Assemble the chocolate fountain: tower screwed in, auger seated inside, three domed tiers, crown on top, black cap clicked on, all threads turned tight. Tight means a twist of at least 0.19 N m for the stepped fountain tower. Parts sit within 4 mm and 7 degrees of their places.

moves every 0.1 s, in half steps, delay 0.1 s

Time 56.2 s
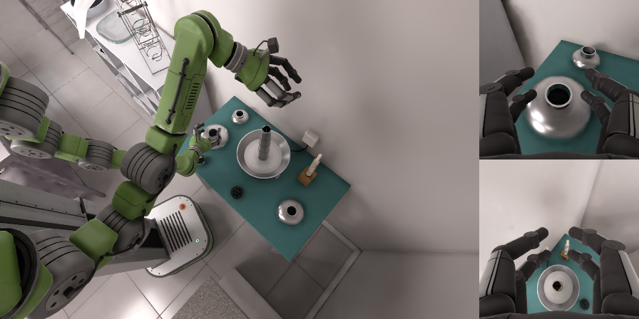C569 R532627340581557489487499401028t519478647i518522647m482521646r482479646e445630292 L460745378530544584594500466068t518542647i518458647m482458647r482542647e369690325

R549592474
R549592474t500501500i500499500
R549592474
R551592474
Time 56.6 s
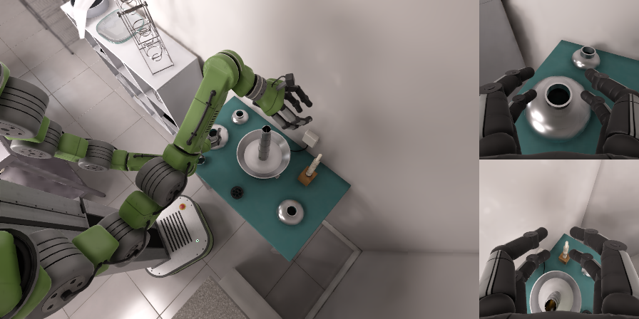C569 R543647335581557489487500401029t519478647i518522647m482522646r482478646e449642287 L460745378530544584594500466068t518542647i518458647m482458647r482542647e368690325

R553590475
R551590476
R549592474
R549590474
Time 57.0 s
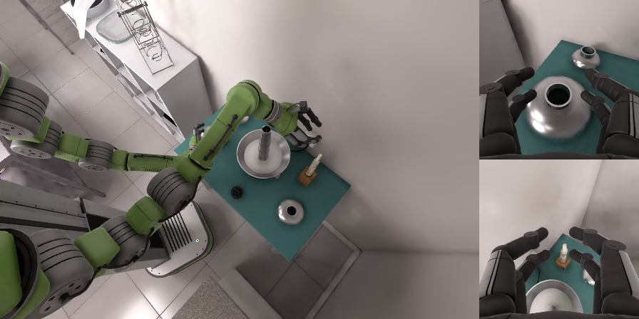C569 R554666330581557489486500401028t519478647i518522647m482522646r482478646e452651283 L460745378530544584594500466068t518542647i518458647m482458647r482542647e368690325

R545584478
R538568482
R525544486
R512522492
